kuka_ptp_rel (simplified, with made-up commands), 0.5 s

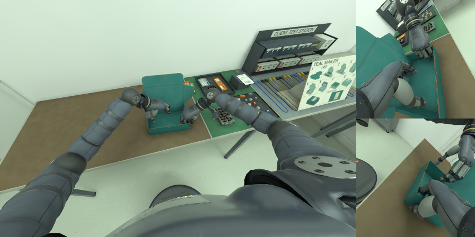R joints 37 45 -49 91 91 -67 -63, 485 -176 832, 0 6 -100, 2 100 6, 6, tips 15 35 124, 21 56 126, 4 56 124, -13 55 121, -28 54 110. L joints 47 17 -52 92 55 -73 -14, 525 -28 903, 0 2 -100, -37 93 2, 74, tips 15 -2 124, 21 -91 126, 4 -91 125, -13 -92 121, -27 -92 108. Torso joints 725. Base. Head -15 54. Camera 120 -19 1427, 57 -15 -81, -26 -97 0

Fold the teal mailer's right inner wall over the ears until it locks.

R: PTP_REL {A1 0.65, A2 -0.01, A3 0.25, A4 -1.56, A5 1.05, A6 -1.71, A7 -2.49}
R: GRIP(0.0)
R: SET_thumb({thumb_x 0.0, thumb_y -2.1, thumb_z 1.1})
R: SET_middle({middle_x 0.0, middle_y 1.2, middle_z 1.0})
R: SET_ring({ring_x -0.1, ring_y 1.5, ring_z 0.2})
R: SET_little({little_x -0.8, little_y 0.2, little_z 0.4})
L: PTP_REL {A1 -1.99, A2 0.33, A3 0.37, A4 2.50, A5 -3.89, A6 1.19, A7 5.91}
L: GRIP(74.6)
